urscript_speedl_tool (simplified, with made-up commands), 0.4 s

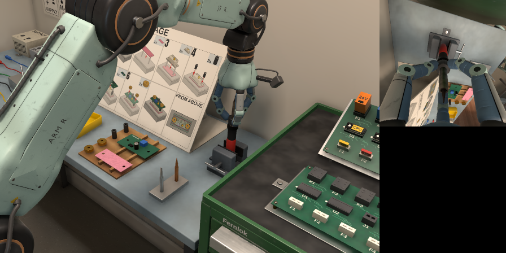R 121 491 823, 0 100 0, -83 0 -56, 19, tips 0 -17 146, 17 8 146, -14 9 146. Base. Camera 641, 2 54 84, 100 -3 0

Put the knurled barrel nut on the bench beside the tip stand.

speedl(in_tool([0.000, 0.000, -0.098, 0.00, 0.00, 0.00]), a=5)
rq_move(248)
set_thumb([0.000, 0.000, 0.000])
set_index([-0.004, 0.002, 0.000])
set_middle([0.000, 0.000, 0.000])
set_base([0.000, 0.000, 0.000])
